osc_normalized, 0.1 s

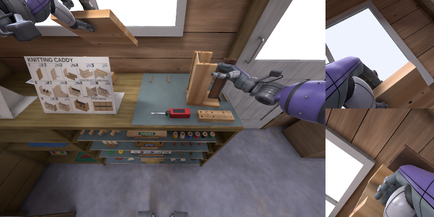R 611 -225 244, 17 98 0, 98 -17 0, 38, tips 15 21 124, 23 73 125, 7 73 125, -10 40 66. L 531 203 434, 74 -20 -64, -62 17 -76, 12, tips 16 -33 125, 25 -60 125, 8 -59 125, -11 -43 56. Base. Head 1 49. Camera 161 1 500, 66 1 -75, 1 -100 0

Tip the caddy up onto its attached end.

[-0.038, -0.072, 0.009, -0.027, 0.000, 0.013, 0.22, 0.000, 0.000, 0.000, 0.000, 0.000, 0.000, 0.000, 0.000, 0.000, 0.000, 0.000, 0.000, 0.000, 0.000, 0.000, 0.000, 0.000, 0.000, 1.00, 0.000, 0.000, 0.000, 0.000, 0.000, 0.000, 0.000, 0.000, 0.000, 0.000, 0.000, 0.000, 0.000, 0.000, 0.000, 0.000, 0.000]
